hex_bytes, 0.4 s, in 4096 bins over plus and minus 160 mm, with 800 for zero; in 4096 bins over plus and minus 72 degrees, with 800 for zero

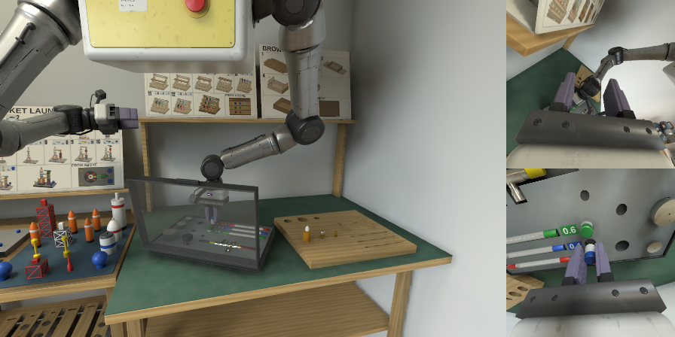R -129 353 819, 0 100 0, -97 0 25, 17. L -387 32 848, 91 0 40, 35 -50 -79, 47. Base. Camera 422, 0 22 98, 100 -2 0

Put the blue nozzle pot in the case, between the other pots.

809802878800800800DF480080080080080080080B800800800
